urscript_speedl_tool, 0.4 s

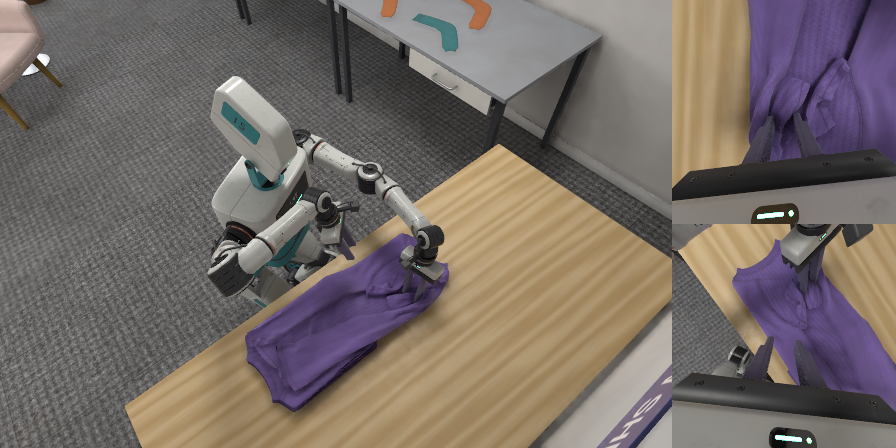R -51 1136 699, 29 96 -3, -12 0 -99, 38. L 138 1293 619, -17 96 -20, -74 1 68, 35. Base. Camera 2097, -7 82 57, 100 8 0

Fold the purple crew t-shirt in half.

speedl(in_tool([0.000, 0.000, 0.000, 0.00, 0.00, 0.00]), a=5) # right
rq_move(178) # right
speedl(in_tool([0.000, -0.010, 0.002, 0.00, 0.00, 0.00]), a=5) # left
rq_move(210) # left
set_base([0.000, 0.000, 0.000])
